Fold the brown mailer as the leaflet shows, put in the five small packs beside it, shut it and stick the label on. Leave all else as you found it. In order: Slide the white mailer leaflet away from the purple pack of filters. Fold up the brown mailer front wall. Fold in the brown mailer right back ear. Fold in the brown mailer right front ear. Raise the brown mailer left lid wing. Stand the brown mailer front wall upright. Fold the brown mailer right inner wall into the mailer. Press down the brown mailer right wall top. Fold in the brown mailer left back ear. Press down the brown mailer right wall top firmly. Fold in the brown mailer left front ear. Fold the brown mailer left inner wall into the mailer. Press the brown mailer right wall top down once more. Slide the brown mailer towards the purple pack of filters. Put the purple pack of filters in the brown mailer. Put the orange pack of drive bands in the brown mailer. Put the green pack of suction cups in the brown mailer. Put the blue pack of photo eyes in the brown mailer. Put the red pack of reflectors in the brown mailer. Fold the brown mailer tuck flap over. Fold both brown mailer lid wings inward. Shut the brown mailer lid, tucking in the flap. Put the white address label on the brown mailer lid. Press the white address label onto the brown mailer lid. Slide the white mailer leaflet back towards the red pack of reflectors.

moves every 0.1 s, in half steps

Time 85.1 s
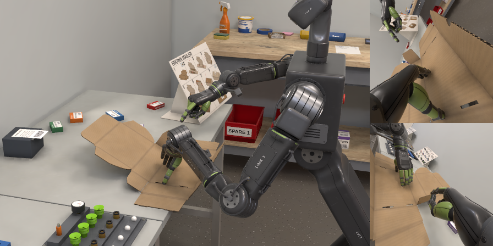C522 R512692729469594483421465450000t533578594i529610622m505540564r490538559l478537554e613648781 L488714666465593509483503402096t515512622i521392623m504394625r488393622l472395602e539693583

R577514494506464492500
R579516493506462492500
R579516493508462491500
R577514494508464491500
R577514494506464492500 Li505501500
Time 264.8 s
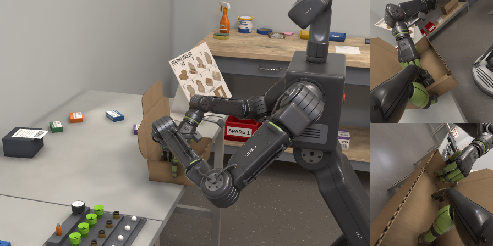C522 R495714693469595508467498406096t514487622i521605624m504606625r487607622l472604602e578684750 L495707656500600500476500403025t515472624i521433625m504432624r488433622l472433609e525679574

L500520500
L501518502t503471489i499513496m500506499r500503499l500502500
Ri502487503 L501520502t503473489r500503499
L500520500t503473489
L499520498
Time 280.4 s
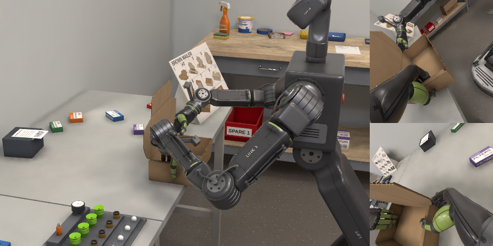C522 R492701718500535406409539515044t523517624i521572625m504578626r488582622l473572609e592676765 L494709653500600500475500403004t515460622i520441624m504441623r488440621l472440610e526679572

Rt492501500i500498500m500496500
Rt493500500i500499500m500496499
Rt493500500
R505502494t493500500i501500500m500497499
R503498495t493498500i500504500m500501500r500501500l500504501
R501494496t493494500i500511500m500506500r500505500l500511501
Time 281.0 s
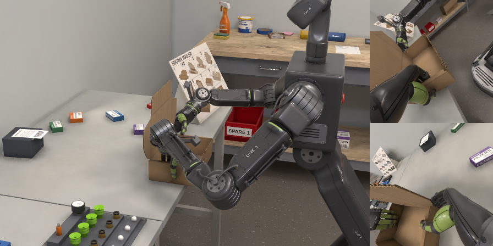C522 R492701718500535406409540515046t521515625i521573625m504578626r488582622l473572609e591676765 L494709653500600500475500403004t515460622i520441624m504441623r488440621l472440610e526679572

R499492496t494491500i500515500m500510500r500507500l500517500
R498490499t495491500l501512499
R495486506t497493500
R495482518t499498500l500502499e494486508
R498472549m500501500
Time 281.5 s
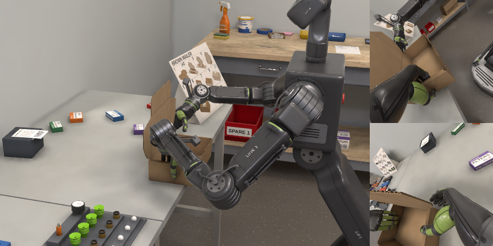C522 R491698720500536407409540515068t514504625i521588625m504587626r488589622l473587610e590674765 L494709653500600500475500403004t515460622i520441624m504441623r487440621l472440610e526679572

R503462572501498502500
R517466566506492507500
R533480547509486510500
R538488537512482513500
R538488537512482513500
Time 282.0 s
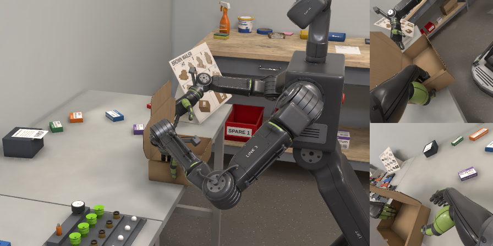C522 R498692736507543410405531508068t515505625i521588625m504588626r488589622l473587610e593669770 L494709653500600500476500403004t515460622i520441624m504441623r488440621l472440610e526679572

R537488535512482513500
R538488530512482513500
R533490511513480515500
R529490493515476516500
R528492483515476516500
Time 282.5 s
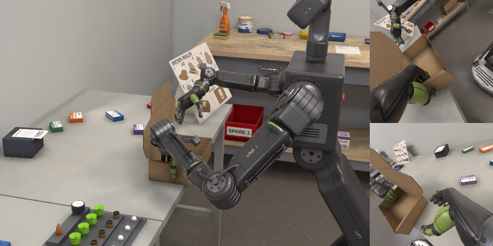C522 R507690740517555418402517492068t515505625i521588625m504588626r488589622l473587610e597667772 L494709653500600500476500403004t515460622i520441624m504441623r488440621l472440610e526679572

R528492481516476518500
R526492482515476516500
R526492484515476516500
R528494483515478516500
R530494481516478518500
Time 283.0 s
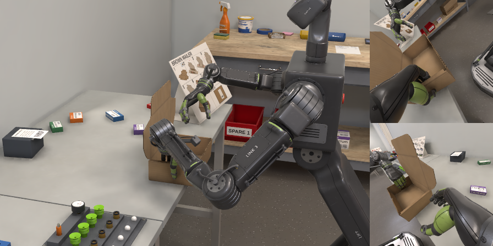C522 R515689737523569431404504472068t515505625i521588625m504588626r488589622l473587610e601665774 L494709653500600500476500403004t515460622i520441624m504441623r488440621l472440610e526678572

R528492481516476518500
R528492481515476516500
R528492483515478516500e512488507
R526494482515478516500e511488507
R513496480515476516500
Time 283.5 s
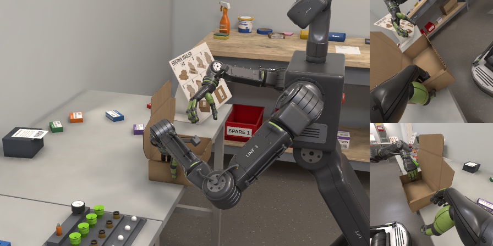C522 R522688733524582447413494452068t515505625i521588625m504588626r488589622l473587610e604663775 L494709653500600500476500403004t515460622i520441624m504441623r488440621l472440610e526678572

R499498477513476517500
R493498475513478517500
R493498475515478516500
R493498475515478516500
R493498475515478516500
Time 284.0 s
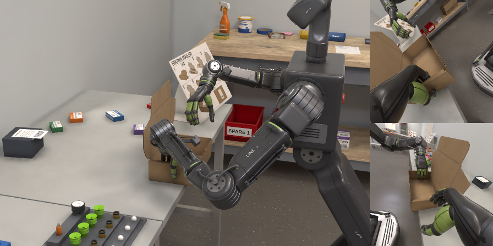C522 R520689728519591464427489433068t515505625i521588625m504588626r488589622l473587610e599665774 L494709653500600500475500403004t515460622i520441624m504441623r488440621l472440610e526679572

R493500477515478516500
R493498477515478516500
R495498476513478517500
R495498475513476517500
R495500475515476516500
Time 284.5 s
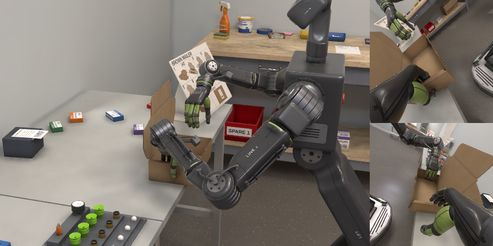C522 R518689722510597480445489417068t515505625i521588625m504588626r488589622l473587610e593666772 L494709653500600500476500403004t515460622i520441624m504441623r488440621l472440610e526679572

R493500477516478518500
R488500474513480517500
R484502474513480515500
R481504472513480515500
R481504472513482515500
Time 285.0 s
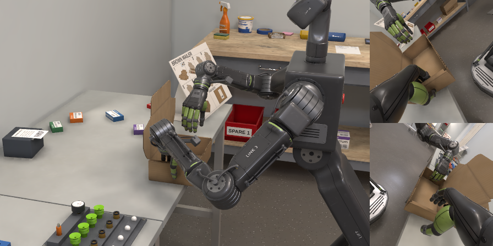C522 R513691716498600493464493407068t515505625i521588625m504588626r488589622l473587610e586667769 L494709653500600500475500403004t515460622i520441624m504441623r488440621l472440610e526679572

R483502472513482515500
R484502475512482513500
R491502484509488508500
hold
hold
hold
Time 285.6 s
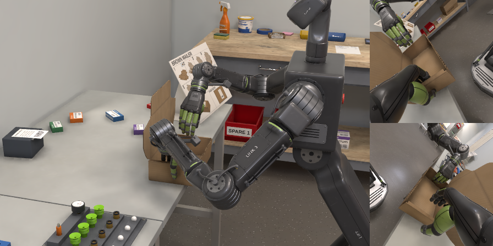C522 R510691712491600500474497404068t515505625i521588625m504588626r488589622l473587610e581668766 L494709653500600500475501403004t515460622i520441624m504441623r488440621l472440610e526679572

R500518500498500494500t500504500i500495500m500495500r500496500l499499499
R498536499501500489500l499499499
R498546499502498487500i500495500m500495500r500495500l499500499
R498544499501498489500t500503500i500495500m500495500r500495500l499503498
R499538498500500494500t500503500i500495500m500495500r500495500l499503498
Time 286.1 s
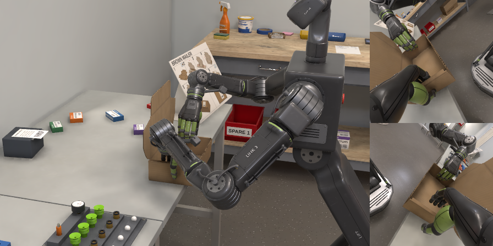C522 R510701712499600500475500403058t515509625i521582625m504582626r488583622l473582611e580670764 L494709653500600500475501403004t515460622i520441624m504441623r488440621l472440610e526679572

R500534500t500504500i500495500m500495500r500495500l499507498
R502532499t500504500i500495500m500494500r500495500l499508498
R501530498t500504500i500495500m500494500r500495500 Lt501484494m500505498r501501500l501502499
R501518498t500504500i500495500m500494500r500495500
Rt500504500i500495500m500494500r500495500
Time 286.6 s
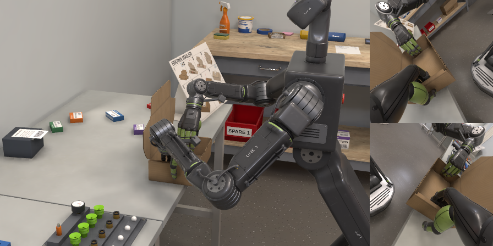C522 R510709712500600500474500403044t515515625i521574625m504573626r488575622l472590609e581673762 L494709653500600500476501403004t515460622i520441624m504440624r488440622l473440609e526679572

Rt500505500i500495500m500494500r500494500
Rt500505500i500495500m500494500r500495500
Rt500505500i500495500m500494500r500494500
Rt500505500i500495500m500494500r500494500
Rt500505500i500495500m500494500r500494500
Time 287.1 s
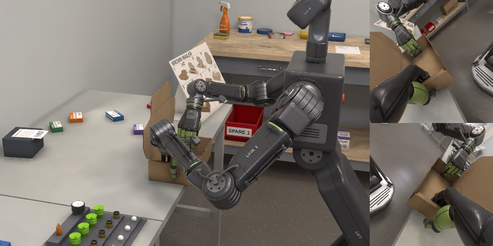C522 R510709712500600500474500403028t515522625i521566625m504564626r488566622l472590609e581673763 L494709653501600500476501403004t515460622i520441625m504440624r488439622l473440609e526679572

Rt500505500i500495500m500494500r500494500
Rt500506500i500495500m500494500r500494500 Lt502484494l500501500
Rt500505500i500495500m500494500r500494500
Rt500506500i500495500m500499499r500494500
Rt500505500i500495500r500494500
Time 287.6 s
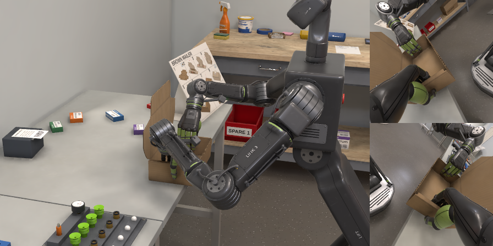C522 R510709712500600500474500403014t515529625i521558626m504557626r488558622l472590609e581673762 L494709653501600500476501403004t515460622i520441625m504440624r488439622l472440610e526679572

Rt500506500i500494500r500499499
Rt500506500i500499500
R501500502t500506499
R501502502t500504499i499495499m500499500
R502502499t501511496i499489497m500497499r500498499
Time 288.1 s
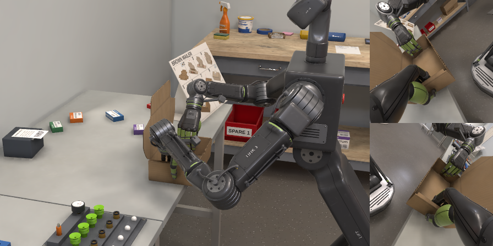C522 R509709712500600500474500403007t515536625i521557626m504558625r488558622l472590609e581673762 L494709653500600500476501403004t515460622i520441625m504440624r488439622l472440610e526679572

R502504499t502518492i499484494m500494497r500497499l500499500
R502506499t502522491i499484493m500494497
R502506501
R502508501l501498500
Rr500498499
R502510501
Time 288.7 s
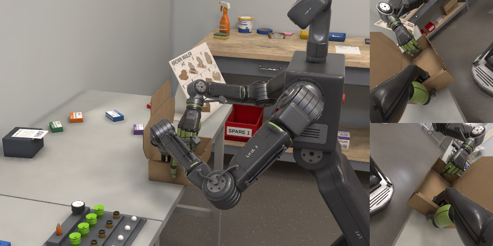C522 R509709712499600500474500403004t515536624i521555626m504556624r488556621l473587609e581673762 L494709653500600501476501403004t515460622i520441625m504440624r488439622l472440610e526679572

Rl500498500
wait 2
L501508498494500502500t503482492i500511496m500506497r500502499l500502499
Rl500498500 L502510499490502503500
L502512499490502503500
L502514499490500503500
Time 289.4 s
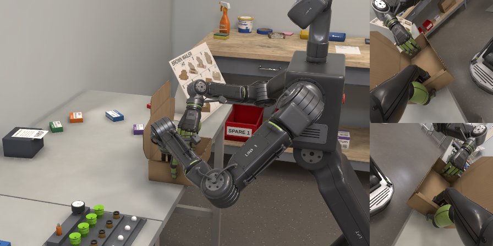C522 R509709712499600500474500403004t515536624i521555626m504556624r488556621l472584609e581673762 L494709653499600497474497403004t516460622i521441625m504441623r488440621l472441609e525678573

L502516499490498501500
Rl500499500 L501518498490498501500
L501520498488500502500
L501522498488500502500m500504499
L501522498490500501500
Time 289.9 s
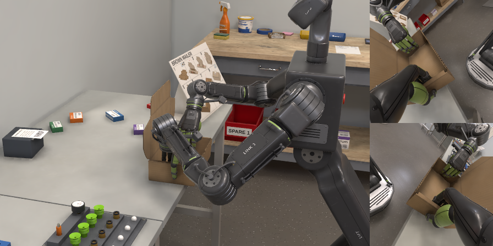C522 R509709712499600500474500403004t515536624i521555626m504556624r488556621l472582609e581673762 L494709654497599488475488404004t516461622i521442624m504441623r488440621l472442609e523677575

Rl500499500 L501524496492500500500
hold
hold
hold
R501504502i499484494m501496499r500499500l500499500 L501512496
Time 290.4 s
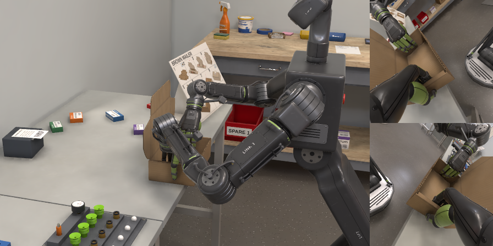C522 R509709712499600500474500403004t515536624i521555626m504556624r488556621l472582609e581673762 L494710654496599486475486404004t516461622i521442624m504441623r488441621l472442609e523677576

R501500502 L501504496
R502496501 L501500496
R502494499 L500496494
R496494493t500521492r500497499l500498500 L495494489
R487494485 L484496482
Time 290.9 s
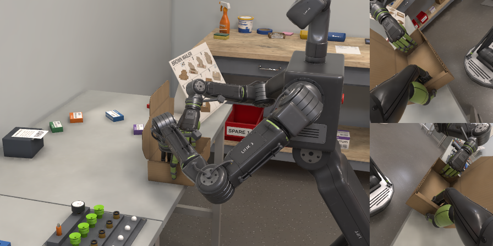C522 R508709711500600500474500403004t516536624i524555626m505556625r487556621l472580609e580673762 L493709653497599485475485404005t516461622i521441624m504440624r488440621l472442609e522676576

R476496474 L471498471
R463496465 L459498462
R457496461500502500500i496483493m500495498r501497499l501498500 L454496457
R459498462 L455498459498502501500
R471498471 L465498467
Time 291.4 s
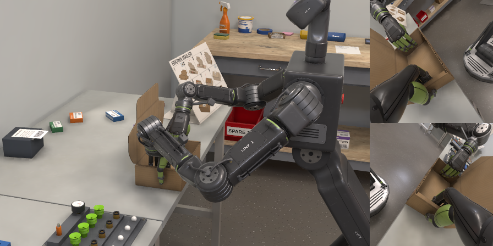C522 R498709702500600500473500404004t516536624i524555626m505556625r488556621l473577609e570674755 L482709643497599485474485405005t516461622i521441625m504440624r488440621l472442609e521673573

R480496483 L477496478
R491496492 L490496488
Lt502482493i499512496m501506499r500502499
hold
hold
hold
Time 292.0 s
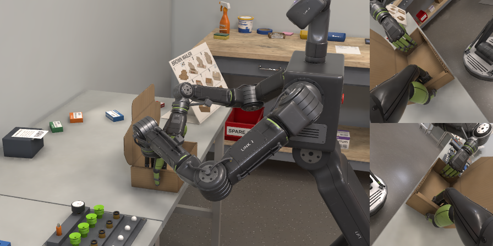C522 R496708700500600500473500404004t516537624i524555627m505556625r488556621l473577609e567674752 L480709641497599485473485405005t516461623i521441625m504440625r488440621l472442609e521672572

B506501500
Ri496482492l500499500 B516504500
B528507500
L491504498 B537510500
Lm500506497 B544511500
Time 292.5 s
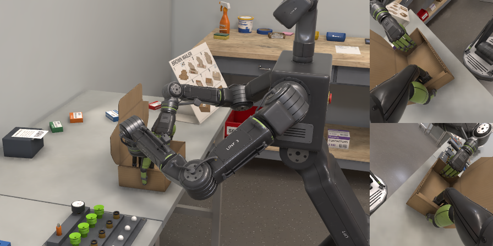C522 R483708700500600500473500404004t515537624i520555626m505556625r488556621l473576609e556674752 L467709642496599485474484405005t516460623i521441625m504440625r488440621l472442609e509672573

B548512500
Rt502520492i500483493m500495497l500499500 B549512500
B546512500
Lr500501500 B541511500
B533509500
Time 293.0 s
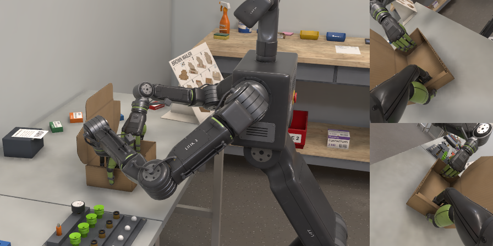C522 R457709701500600500474500404004t515537624i520555626m504556625r488556621l473576609e530674753 L441709643497599485473485405005t516460623i521441625m504441624r488440621l472442609e484672573

B523506500
B512503500
hold
hold
hold
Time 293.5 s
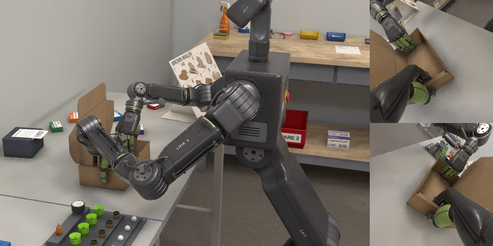C522 R453708701500600500474500404004t515537624i520555626m504556625r488556621l473576609e524674754 L438709642496599485474485405005t516460623i521441625m504440624r488440621l472442609e477672573

hold
hold
hold
hold
hold
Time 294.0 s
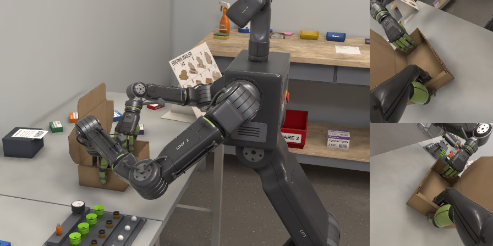C522 R453708701500600500474500404004t515537624i520555626m504556625r488556621l473576609e524674754 L437709643496599485474485405005t516460623i521441625m504441624r488440621l472442609e477672574

R504500499t502515495i500488495m500496499r500498500l500499500 L504500499500500500500t501487495i500508497m500505498r500501500
R502502499t500504499i500496499m500499500r500499500l500499500 L502502499t500496498i500502499m500501499r500501500
Rt500499500i500501500m500501500r500501500l500502500 Lt500501500i500499500m500499500r500499500l500499500
Rt500497500i499504500m500504500r500504500l500504500 Lt500503500i500496500m500496500r500496500l500496500
Rt500495500i499506500m500506500r500504500l500507500 Lt500506500i500494500m500494500r500495500l500493500
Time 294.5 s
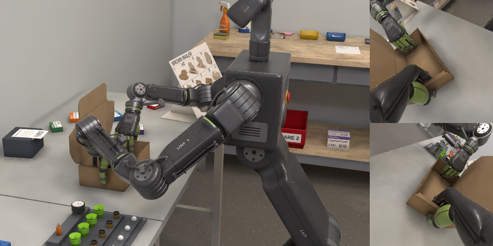C522 R453709701500600500473500404010t515534624i520558626m504559625r488559622l473578609e524674753 L437710642497599485473485405010t516463623i521438625m504438624r488438621l472439609e477672574

R502496501t500482500i500521499m500517500r500515500l500515499 L502496501t500522500i500482500m500485500r500487500l499483501
R502490499t500472499i500526498m500522500r500527500l500520496 L502490501t500522501i500479500m500483501r500482500l499486501
R502484499t500468500i500532499m500526501r500528501l500518494 L502484501t499517501i500487500l500485500
R502476499t500479500m500519501l500512494 L502476499i500496500m500494501l501491500
R502472499i501511500m500515500r500513499 L502470499
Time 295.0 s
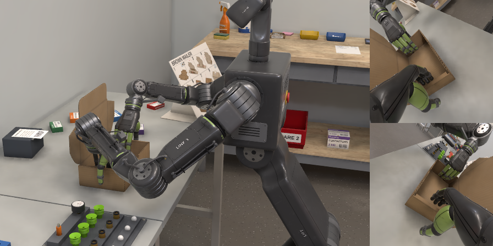C522 R453706701500600500473500404076t515500625i520593626m504588626r488589623l473600605e523673754 L437707643497599485473485405051t515486624i521419625m504420625r488420621l472419609e477671574

R502470499l499503499 L502468499l500498500
R504468501l499500500 L504468499502500499500
R507462504l500497502 L507460494508500498500
R510456505500498500500l500496502 L510452491516498497500
R512454507 L509450489520498496500
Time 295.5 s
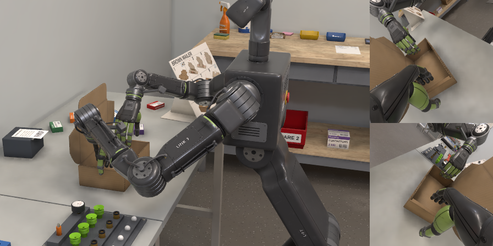C522 R454696702500600500474500403083t515498625i521596626m504596626r488596622l472597606e522669756 L438696642498600493474493404052t515487624i521419625m504420625r488419621l472417609e476669571

R512454513 L511452482520498496500
R511468545498504501500 L517462451514490506500
R509482579498508501500 L524472420511480516500
R509488593498508501500 L528476404508476521500
R505490594498510501500 L527478409508480521500
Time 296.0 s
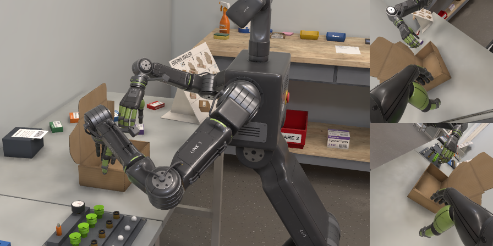C522 R456689719499600499469499405083t515498625i521596626m504596626r488596622l473596607e527666763 L443687624487599504488502401052t515487624i521419625m504420625r488419621l472417609e488667552

R488496591500516500500 L517486445504488513500
R470504588500522500500 L506494484
R457508588500526500500
R457508588500526500500
R462504584500526500500
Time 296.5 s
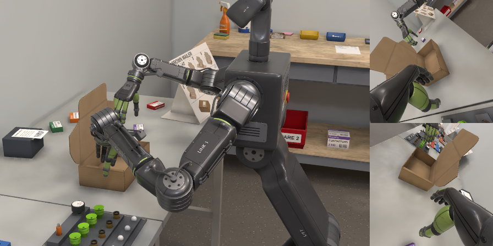C522 R446691743500600498449498414083t515498625i521596626m504596626r488596622l472596607e528662766 L443686620483598504491503400052t515487624i521419625m504420625r488419621l472417609e495664544

R467504579502524501500
R481500547502514501500
hold
hold
hold
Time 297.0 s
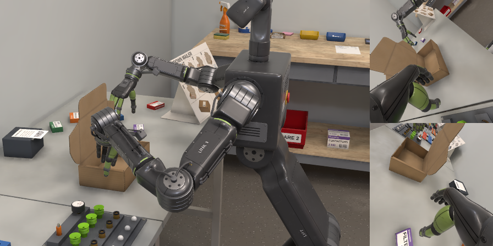C522 R442691751499600499442499418083t515498625i521596626m504596626r488596622l472596607e526659766 L444686620483598504491503400052t515487624i521419625m504420625r488419621l472417609e495664544

hold
hold
R502498499 L504498499
L506496498
hold
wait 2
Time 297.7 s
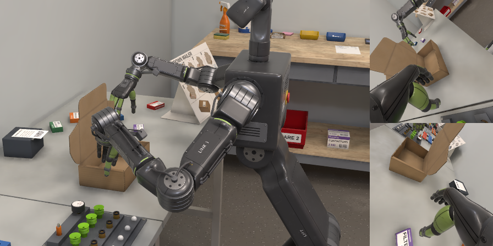C522 R442692751499600499442499418083t515498625i521596626m504596626r488596622l472596607e526659766 L444686620483598504491503400052t515487624i521419625m504420625r488419621l472417609e495663543

R510506512500516500500t500503500i500496500m500496500r500496500l500498501
R517512522500532500500
R523514529500538500500t500503500
R521514527499538502500t500504500i500498500
R521516527501536502500t500501500i500499500
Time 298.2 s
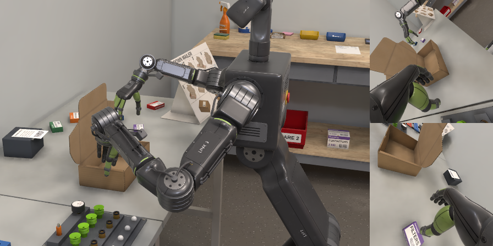C522 R446695756499600499423498436075t515502625i521592626m504592626r488593621l472594608e536663770 L444686620483598504491503400052t515487624i521419625m504420625r488419621l472417609e495663543

R520516525500536500500t500505500i500497500m500498500
R520514525500536500500t500499500i500501500m500499500e542500517
R520514525500538500500i500501500
R520514525500536500500m500501500
R520516525500536500500
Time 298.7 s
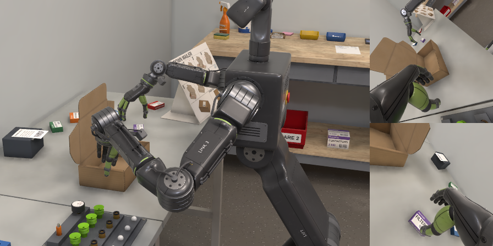C522 R451700764499600500406499466074t515502625i521592626m504591626r488592621l472594608e547664774 L444686620483598504491503400052t515487624i521419625m504420625r488419621l472417609e495663543

R520516525501536502500
R519514523501534502500
R513506515500522500500
hold
hold
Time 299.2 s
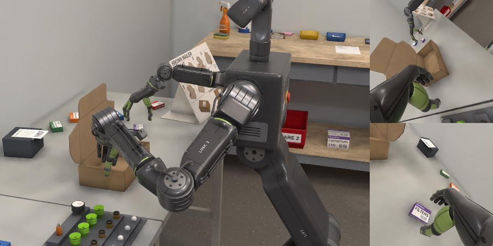C522 R454703769498600500401498489075t515502625i521592626m504592626r488592621l472594608e553664775 L444686620483598504491503400052t515487624i521419625m504420625r488419621l472417609e495663543

hold
R501514498500498500500t500503500i500496500m500495500r500495500l500496502
R501530496500496500500
R503548495i500496500m500495500r500495500l500496501
R504556499t500503500i500496500m500495500r500495500l500494500
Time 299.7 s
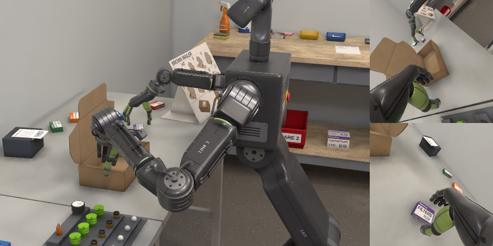C522 R454709768499600500401499488068t515505625i521588626m504587626r488588621l472589609e553666774 L444686620483598504491503400052t515487624i521419625m504420625r488419621l472417609e495663543

R502538499i500496500m500495500r500495500l500495500
Rt500503500i500496500m500495500r500495500l500495500
R502498499t500503500i500495500m500495500r500495500l500495500
R502498499m500495500r500495500l500495500
Rt500503500i500495500m500495500r500495500l500495500
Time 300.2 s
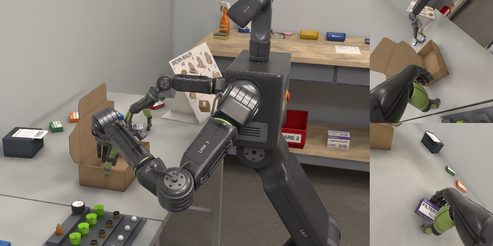C522 R454714768499600500401499488057t515508625i521581626m504579626r488580622l472580609e554668773 L444686620483598504491503400052t515487624i521419625m504420625r488419621l472417609e495663543

Rt500503500i500495500m500495500r500495500l500495500
Rt500504500i500495500m500494500r500495500l500495500
Rt500504500i500495500m500494500r500495500l500495500
Rt500505500i500494500m500494500r500495500l500495500
Rt500505500i500494500m500494500r500495500l500495500
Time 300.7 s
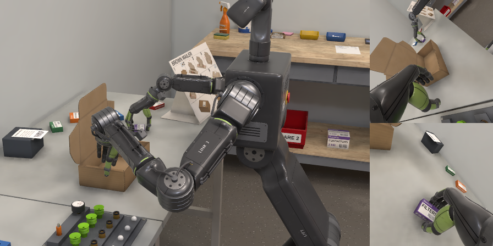C522 R454714768499600500401499488045t515512625i521573626m504571626r488572622l472573609e554668773 L444686620483598504491503400052t515487624i521419625m504420625r488419621l472417609e495663543

Rt500506500i500494500m500494500r500495500l500495500
Rt500506500i500494500m500494500r500495500l500495500
Rt500501500i500497500m500500499r500495500l500495500
Rt500510499i500496499m500497499r500495500
R502494499t501519497i500493498m500495498
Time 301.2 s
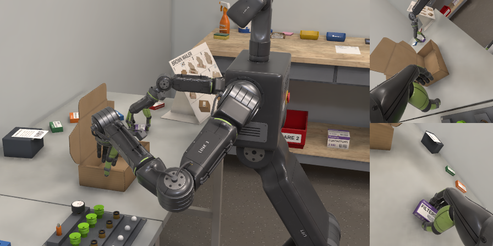C522 R454714768499600500401499488039t515514625i521568626m504567626r488565622l472565609e554668773 L444686620483598504491503400052t515487624i521419625m504420625r488419621l472417609e495663543

R502464499t502526495i499489497m500493498r500497499
R501436496501498502500t501525495r500496499
R504442478500486500500t500526494i500487496m500492497l500497500
R505468459500472500500
R504480451500466500500
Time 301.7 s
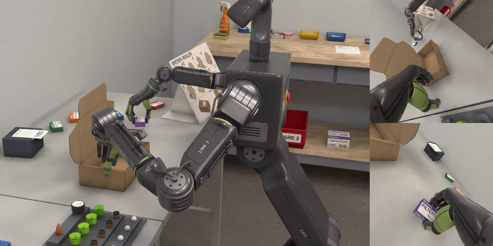C522 R454704764498600500403498477037t516516625i521568626m504567626r487565622l472562609e553665774 L444686620483598504491503400052t515487624i521419625m504420625r488419621l472417609e495663543

R504482449500466500500t500525495
R504482449500466500500
R504482449498468501500
R504482449498468501500
R504482449500466500500
